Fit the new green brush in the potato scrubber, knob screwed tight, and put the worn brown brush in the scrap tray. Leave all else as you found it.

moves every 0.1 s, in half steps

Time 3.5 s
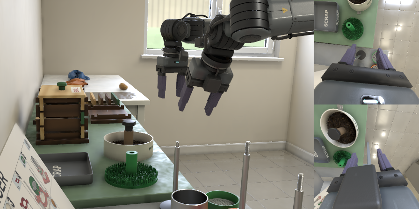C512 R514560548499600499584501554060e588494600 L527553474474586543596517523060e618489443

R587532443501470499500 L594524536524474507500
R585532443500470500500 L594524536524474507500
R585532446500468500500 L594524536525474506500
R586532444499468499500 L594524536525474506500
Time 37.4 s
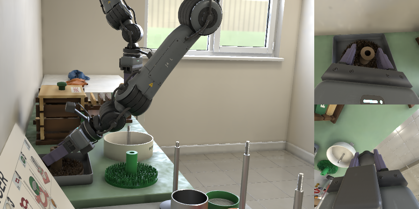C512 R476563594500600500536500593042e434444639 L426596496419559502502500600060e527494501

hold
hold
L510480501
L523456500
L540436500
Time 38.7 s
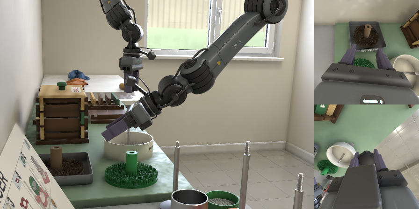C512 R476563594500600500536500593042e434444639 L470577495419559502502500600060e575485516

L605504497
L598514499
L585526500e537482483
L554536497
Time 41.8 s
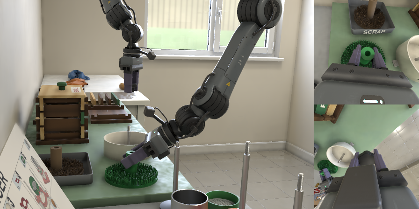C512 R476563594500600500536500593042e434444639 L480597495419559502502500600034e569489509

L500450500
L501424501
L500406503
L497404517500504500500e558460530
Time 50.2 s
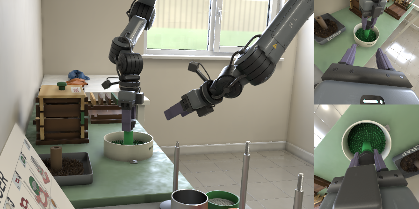C512 R478587547500600500470500405042e483491624 L514566516437555555566500575059e602469494

R506504500500606500500
R506504497500606500500
R506504497500608500500
R506504497499608499500
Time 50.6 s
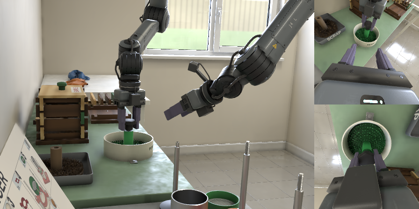C512 R478587548500600500410500455042e497493625 L514566516437555555566500575059e602469494

R506504497499606499500 L501500499
R504504496500606500500
R504504496500606500500
R503504497499606501500
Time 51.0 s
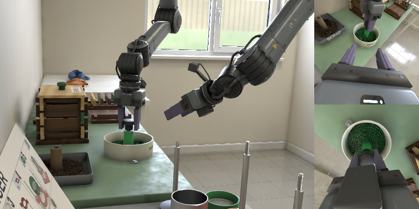C512 R478587548500600501405500532042e509494624 L514566516437555555566500575059e602469494

R503504497499606501500
R503504497500608500500
R503504497500608500500
R503504497500606500500
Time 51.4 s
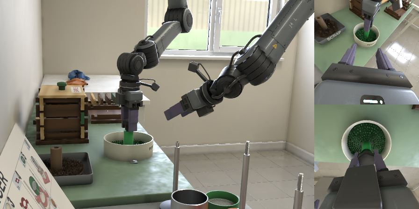C512 R478587547500600500458500591042e519494618 L514566516437555555566500575059e602469494

R501504499500608500500
R501504499500608500500
R501504499500604500500
R501504499500592500500
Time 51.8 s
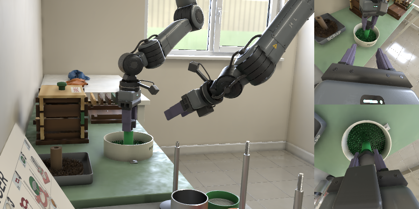C512 R478587547500600500533500594042e529492608 L514566516437555555566500575059e602469494

R501504499500572500500
R503504500500542500500
R503504500500516500500
hold
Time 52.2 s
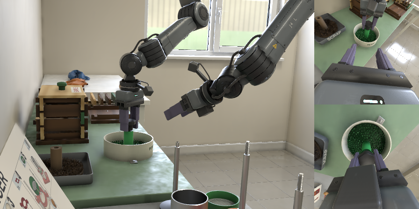C512 R478587547500600500557500582042e532491602 L514566516437555555566500575059e602469494

hold
R503504500500500500511
hold
hold
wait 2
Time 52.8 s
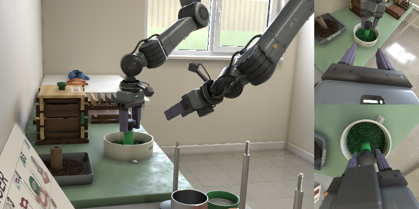C512 R479588547500600500557500583053e532491602 L514566516437555555566500575059e602469494

hold
R497498500500496500500
R497498500500470500500
R497500500500442500500
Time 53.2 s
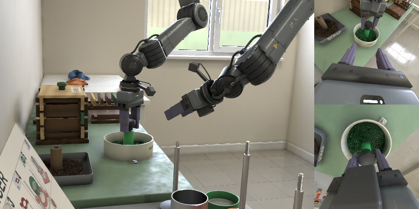C512 R479587547500600500543500590053e531491604 L514566516437555555566500575059e602469494

R499500501500416500500
R500500500500400500500
R500500500500394500500
R500498500499392499500
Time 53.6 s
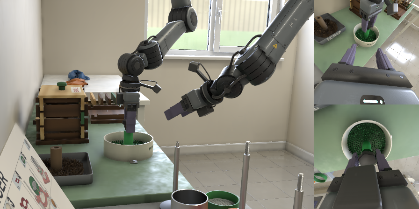C512 R479587547500600501469499595053e523494614 L514566516437555555566500575059e602469494

R500498500499392499500
R499500501500394500500
R500500500500394500500
R500500500499394499500
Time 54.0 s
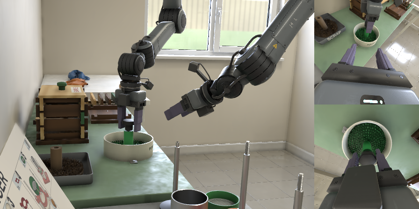C512 R479587547499600500409499542053e513494622 L514566516437555555566500575059e602469494

R500500500499394499500
R499498499499392499500
R499498499500392500500
R500500500500394500500
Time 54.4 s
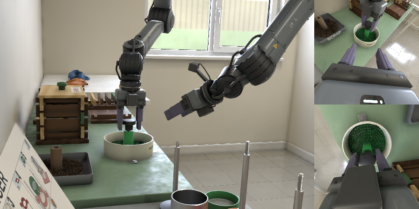C512 R479587547499600500408499462053e502494625 L514566516437555555566500575059e602469494

R501502501501394499500
R500500500501394499500
R499500499500394500500
R499500499499394499500
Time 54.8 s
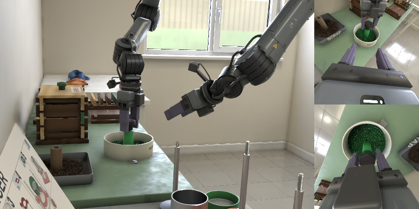C512 R479587547499600500464499407053e488492625 L514566516437555555566500575059e602469494

R500500500500394497500
R500500500501394499500
R500500500500394500500
R501500499500394500500
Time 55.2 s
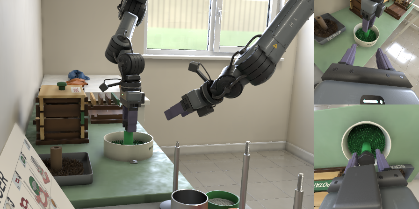C512 R479587547499600500544500410053e473487621 L514566516437555555566500575059e602469494

R500500500501392499500
R500500500501392499500e451474470
R499500499499394499500
R501500501499394499500
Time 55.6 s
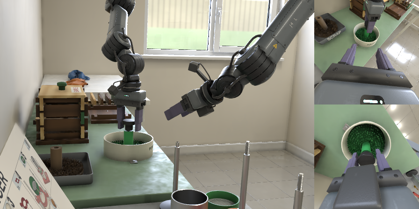C512 R479587547500600500596500471053e462482614 L514566516437555555566500575059e602469494

R500498500500392500500
R500500497500392500500
R500500497501392499500
R500500500501396499500
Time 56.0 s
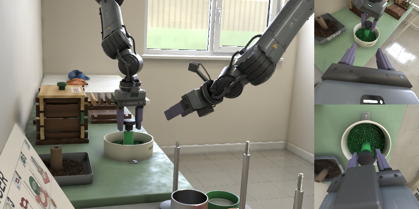C512 R479587547500600500586500550053e452474604 L514566516437555555566500575059e602469494

R500500500500410500500
R500500500500428500500
R500498500500460500500
R500498500500486500500
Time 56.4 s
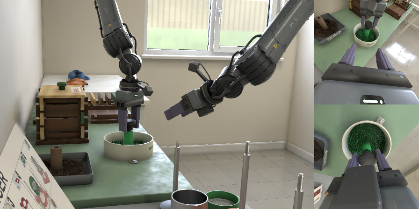C512 R478587547500600500557500582053e448469597 L514566516437555555566500575059e602469494

hold
R501500499500502500479
hold
hold
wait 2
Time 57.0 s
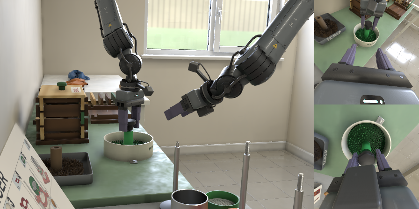C512 R479587547500600500557500582053e448469597 L514566516437555555566500575059e602469494

hold
hold
hold
hold
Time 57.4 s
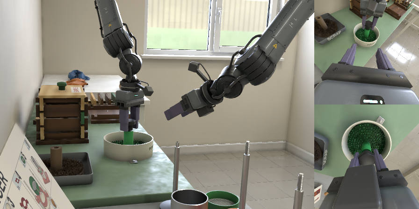C512 R479587547500600500557500582042e448469597 L514566516437555555566500575059e602469494

hold
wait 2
R501500501500528500500e508514520
R501500501500560500500
R501500501500582500500
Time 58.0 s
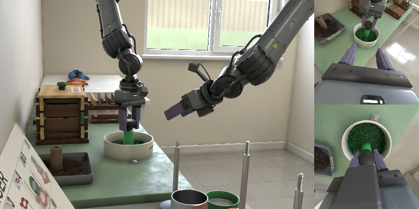C512 R479587547500600500578500562042e450471601 L514566516437555555566500575059e602469494

R501500501500598500500
R501500501500606500500
R501500501500606500500
R503500503500606500500
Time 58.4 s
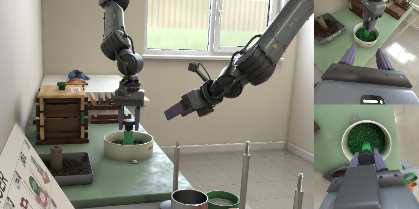C512 R478587547500600500599500489042e457478609 L514566516437555555566500575059e602469494

R503500503500606500500
R504500501500606500500e554532540
R504500501500606500500
R504500501500606500500
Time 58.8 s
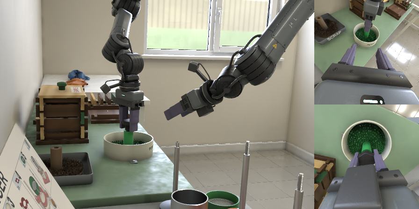C512 R478587547500600500561500421042e467485617 L514566516437555555566500575059e602469494

R504500501500606500500
R506500500500606500500
R506500500500606500500
R506500500500606500500
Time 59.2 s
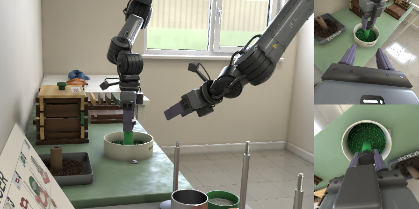C512 R478587547500600500486500401042e480490623 L514566516437555555566500575059e602469494

R506500500500606500500
R507500499500606500500
R506500497500608500500
R506500497499608499500
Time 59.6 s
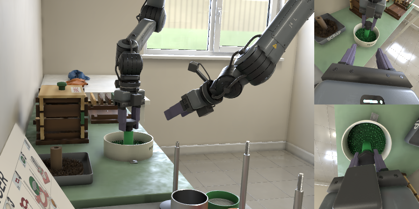C512 R478587548500600500419500442042e494493625 L514566516437555555566500575059e602469494

R506500497499606499500
R506500497500606500500
R504500496500606500500
R504500496500606500500
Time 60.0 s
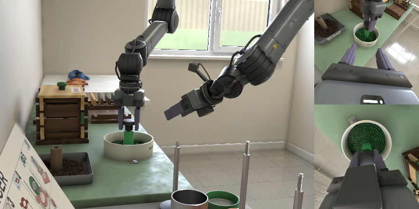C512 R478587548500600500401500517042e506494624 L514566516437555555566500575059e602469494

R503500497499606501500
R503500497499606501500
R503500497500606500500
R501500496500606500500e551496463
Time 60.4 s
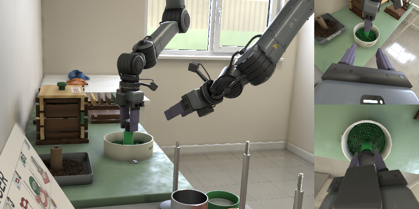C512 R478587547500600500443500582042e517494620 L514566516437555555566500575059e602469494

R501500496500606500500
R500500497500608500500
R501500499500608500500
R501500499500606500500
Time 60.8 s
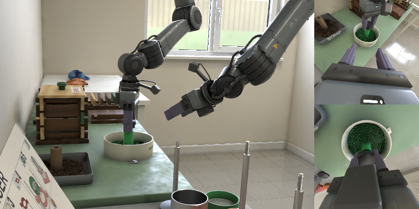C512 R479587547500600500520500598042e527493610 L514566516437555555566500575059e602469494

R501500499500604500500
R501500499500590500500e526488455
R501500501500572500500e510496482
R501500501500542500500
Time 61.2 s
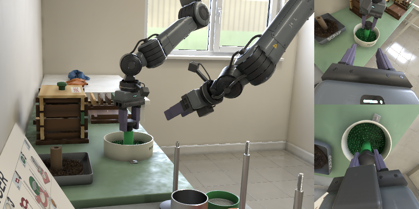C512 R478587547500600500572500569042e533491601 L514566516437555555566500575059e602469494

hold
hold
R501500501500500500511
hold
hold
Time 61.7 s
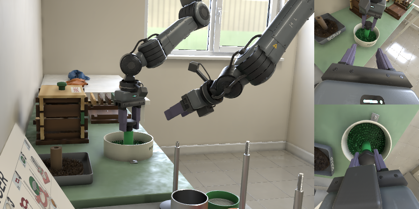C512 R478587547500600500574500567045e533490601 L514566516437555555566500575059e602469494

hold
R500500497500496500500
R500500497500470500500
R500500500500440500500
